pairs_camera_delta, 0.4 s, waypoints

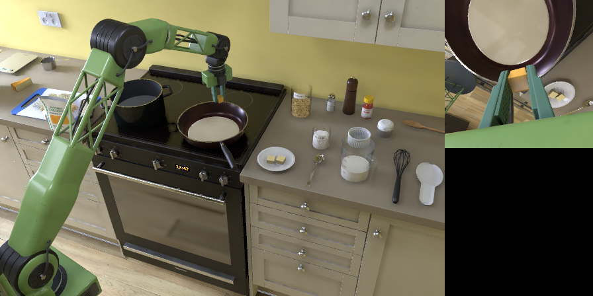R -12 -192 1832, 7 78 62, 86 -36 36, 24. Base. Camera 2099, -7 -78 -62

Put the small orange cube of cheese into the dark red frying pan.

position x=+0 y=+0 z=+0 rotation rx=+0.0 ry=+0.1 rz=-0.1 grip=-6 | base forward=+2 left=-9 turn_left=-0.2
